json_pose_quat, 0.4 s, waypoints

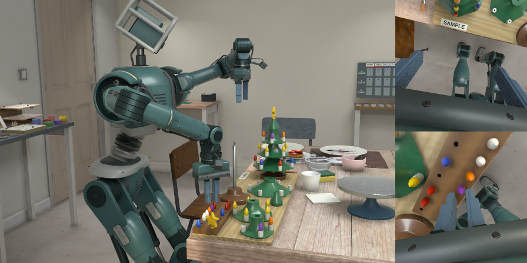R 379 -245 70, 0 0 -100, -70 -71 -1, 16. L 370 219 345, 0 -1 -100, 1 -100 1, 110. Base. Camera 787 -1558 535, -32 93 -18, 95 32 -2
{"right": {"position": [0.379, -0.245, 0.070], "rotation": [0.003, -0.925, 0.379, -0.001], "gripper": 0.016}, "left": {"position": [0.370, 0.219, 0.345], "rotation": [0.003, 1.000, 0.004, -0.002], "gripper": 0.110}, "base": [0.000, 0.000, 0.000]}

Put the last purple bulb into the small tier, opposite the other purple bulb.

{"right": {"position": [0.380, -0.245, 0.043], "rotation": [0.004, -0.925, 0.379, 0.000]}, "left": {"position": [0.369, 0.219, 0.345]}}
